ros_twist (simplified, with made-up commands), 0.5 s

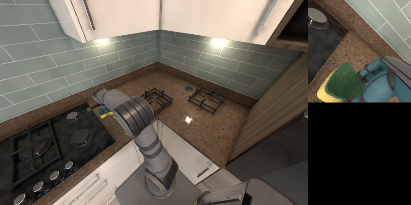R 564 -1 112, 0 0 -100, 97 -24 0, 33, tips 13 11 105, 18 56 106, 3 57 107. Base. Head -45 43. Camera -1 101 619, 52 -51 -68, -70 -71 0

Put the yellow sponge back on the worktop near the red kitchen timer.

twist: {linear: {x: 0.105, y: -0.116, z: 0.000}, angular: {x: 0.00, y: -0.01, z: -0.36}}
gripper: {position: 0.017}
thumb: {thumb_x: 0.000, thumb_y: 0.000, thumb_z: 0.000}
index: {index_x: 0.000, index_y: 0.000, index_z: 0.000}
middle: {middle_x: 0.000, middle_y: 0.000, middle_z: 0.000}
cmd_vel: {linear: {x: 0.000, y: 0.000}, angular: {z: 0.000}}
head: {pan: 0.00, tilt: 0.00}
